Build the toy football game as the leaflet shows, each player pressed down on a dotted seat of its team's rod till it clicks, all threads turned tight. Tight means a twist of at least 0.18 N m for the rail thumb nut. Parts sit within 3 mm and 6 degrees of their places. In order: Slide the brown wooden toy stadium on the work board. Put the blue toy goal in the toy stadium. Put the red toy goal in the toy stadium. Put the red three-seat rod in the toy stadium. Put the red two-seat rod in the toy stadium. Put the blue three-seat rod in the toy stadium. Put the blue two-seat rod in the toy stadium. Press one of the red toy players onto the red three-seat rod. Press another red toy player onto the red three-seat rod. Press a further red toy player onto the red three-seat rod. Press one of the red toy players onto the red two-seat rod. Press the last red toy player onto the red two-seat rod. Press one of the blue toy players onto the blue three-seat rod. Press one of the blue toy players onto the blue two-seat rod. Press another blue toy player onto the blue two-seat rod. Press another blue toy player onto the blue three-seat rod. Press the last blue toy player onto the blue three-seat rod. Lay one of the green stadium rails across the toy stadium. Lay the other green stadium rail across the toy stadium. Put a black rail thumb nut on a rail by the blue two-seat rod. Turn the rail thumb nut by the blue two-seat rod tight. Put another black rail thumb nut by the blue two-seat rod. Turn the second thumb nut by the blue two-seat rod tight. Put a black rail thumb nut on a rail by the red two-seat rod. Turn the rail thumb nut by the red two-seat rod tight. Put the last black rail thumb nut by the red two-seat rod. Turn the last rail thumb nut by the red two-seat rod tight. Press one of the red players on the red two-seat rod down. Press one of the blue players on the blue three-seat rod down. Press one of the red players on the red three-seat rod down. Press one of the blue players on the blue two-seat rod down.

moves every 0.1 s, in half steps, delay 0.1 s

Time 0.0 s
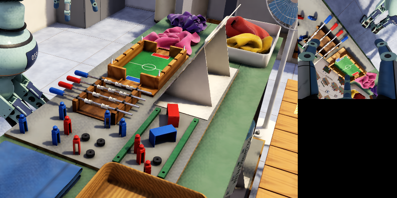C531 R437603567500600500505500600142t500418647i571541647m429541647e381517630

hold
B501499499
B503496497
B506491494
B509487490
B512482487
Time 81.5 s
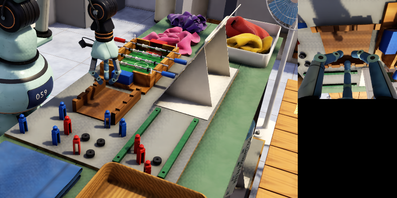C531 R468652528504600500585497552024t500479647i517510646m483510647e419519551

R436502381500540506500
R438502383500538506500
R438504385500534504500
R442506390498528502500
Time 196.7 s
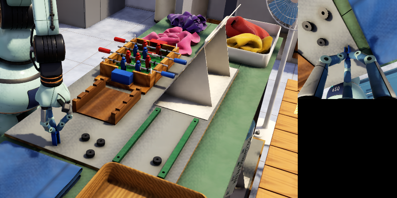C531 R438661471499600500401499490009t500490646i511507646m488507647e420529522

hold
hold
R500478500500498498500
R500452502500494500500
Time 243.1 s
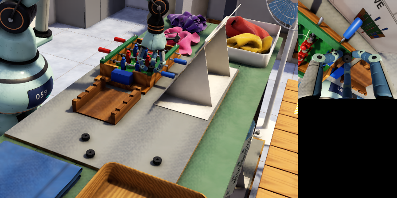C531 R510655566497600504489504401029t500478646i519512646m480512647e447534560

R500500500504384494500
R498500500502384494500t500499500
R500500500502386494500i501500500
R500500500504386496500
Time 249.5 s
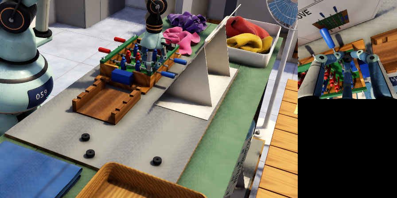C531 R510655566500600500404500470020t500482646i516509646m484509646e446533561

R500498500500420500500t500497500i503501500m498502500
R500500500500396500500
R500502500500386500500t500499500
R498500500500384500500t500498500i501501500m498501500
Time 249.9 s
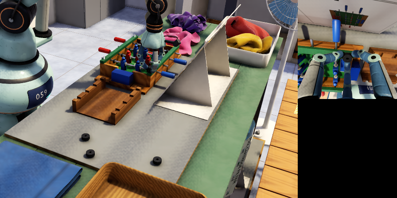C531 R510655566500600500434500425027t500479646i519510646m482511646e446533560

R498500500500384500500t500498500i501501500
R500500500500384498500i501501500
R500500500500386498500t500499500
R500500500500382500500
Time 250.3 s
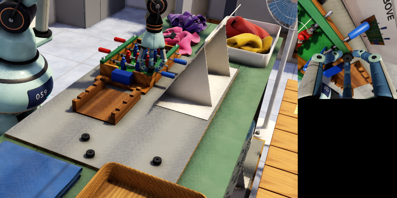C531 R510655566500600500515500401030t500477646i520511646m480512646e446533561

R500500500498384500500
R500500500498384500500
R500500500500384500500
R500500500500384500500
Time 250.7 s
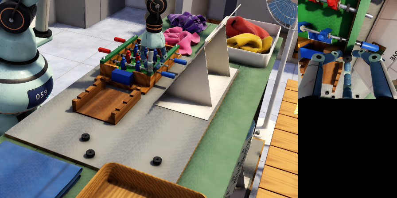C531 R510655566500600500585500448031t500477646i520511646m480512646e446532561

R500500500500384500500
R500500500500384500500
R500500500500384500500
R500500500498384500500
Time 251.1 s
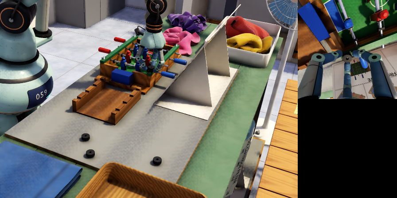C531 R510655566500600500591500542031t500477646i520511646m480512646e446533560

R500500500498384500500
R500500500500386500500
R500500500500382500500
R500500500500382500500
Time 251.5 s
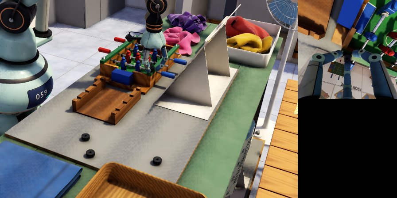C531 R510655566500600500538500593031t500477646i520511646m480512646e446533561

R500500500500386500500
R500500500500384498500
R500500500500384498500
R500500500498384500500
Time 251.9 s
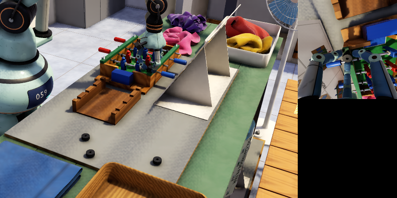C531 R510655566500600501452500588031t500477646i520511646m480512646e446533560

R500500500498384500500
R500500500500392500500
R500500500500432500500
hold
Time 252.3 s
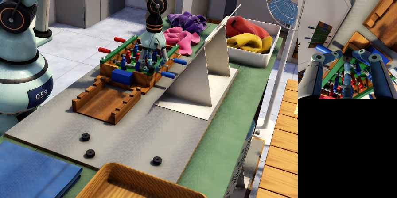C531 R510655566500600500403500523031t500477646i520511646m480512646e446533561

hold
hold
Rt500504500i497498500m504498500
R500500500500502500500
R500500500500506500500i497498500m504498500
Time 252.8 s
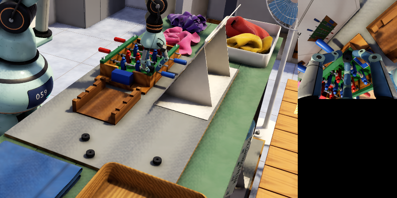C531 R510655566500600500401500512029t500478646i520511646m480511646e446533561

R500500500500512500500t500499500i499500500m501500500
R500500500500528500500t500505498i492496496m508495496
R500500500500550500500t500509496i488493494m512493494
R500500500500580500500
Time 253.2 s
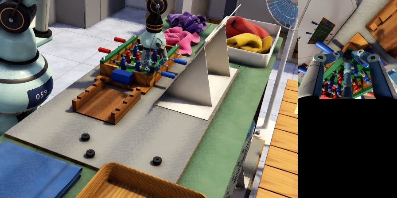C531 R510655566500600500403500523023t500480646i517510646m484510646e446533561

R500500498500602500500t500510496i487493494m512492493
R500498498500614500500t500512495i485492492m514490491
R500498500500612500500t500513494i482491490m517488489
R500500500500612500500t500515492i480489488m519487487
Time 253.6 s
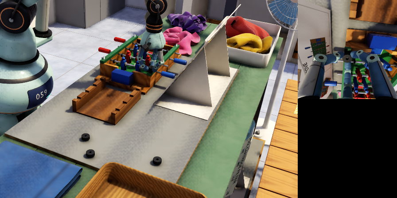C531 R510655566500600500441500581020t500482645i515509645m485510646e446533561

R500498500502614500500t500517491i479488486m521486485
R500498500502616500500i478487486m522485485
R500498498500614500500
R500498500500614500500t500517491
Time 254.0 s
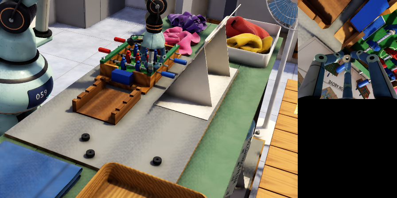C531 R510655566500600500522500598019t500483645i515509645m486510645e446533560

R500498500500614500500
R500498500502616500500
R498498500502614500500
R498498500500614500500
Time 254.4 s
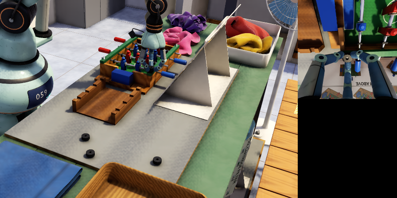C531 R510655566500600500588500547018t500482645i515508645m486509645e446533561

R500498500500614500500
R500498500502614500500
R500498500502616500500i479488486m520485485
R500498500500616500500
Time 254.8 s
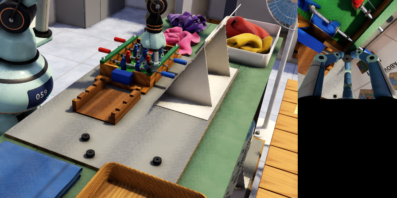C531 R510655566500600500593500465018t500482645i515509645m486510645e446533560

R500498500500614500500
R500498502500614500500
R500498502500614500500
R500498500500614500500
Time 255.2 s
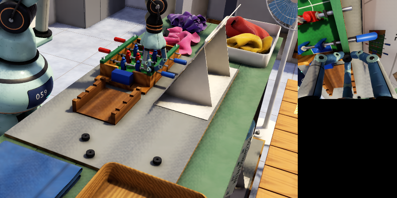C531 R510655566500600500534500406019t500482645i515509645m486509645e446533561

R500498500500614500500
R500498502500612500500
R500498502500614500500
R500498500500614500500
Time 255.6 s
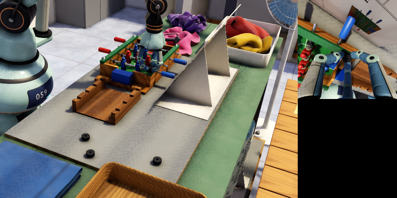C531 R510655566500600500452500412019t500482645i515509645m486509645e446533561

R500498500500608500500
R502496500500568500500
hold
hold
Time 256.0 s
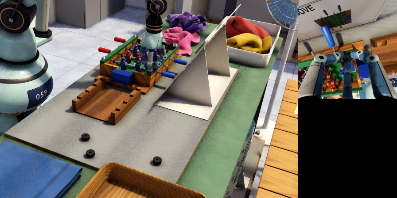C531 R510655566500600500406500466019t500482645i515509645m486509645e446533560

hold
Rt500509496i489493494m511491494
R500498500500492500500t500499500i499500500m501500500
R500498500500472500500t500498500i502501500m498501500
R500498500500452500500t500497500i502501500m498501500
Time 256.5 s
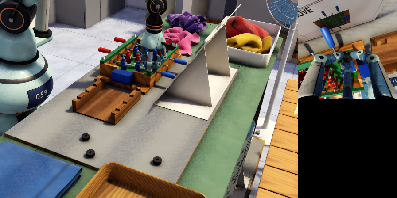C531 R510655566500600500406500465020t500482646i515509646m485510646e446533561

R500498500500422500500m499501499
R500500500500398500500
R500500500500388500500
R500500500500386498500
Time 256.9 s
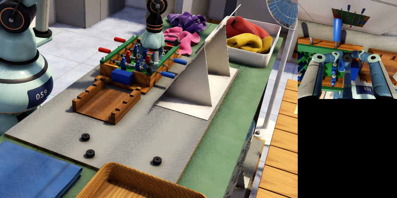C531 R510655566500600500438500421025t500479646i517511646m483511645e446533561

R500500500500384498500
R500502500500386500500
R500502500500386500500i501500500m499501500
R500500500500386500500
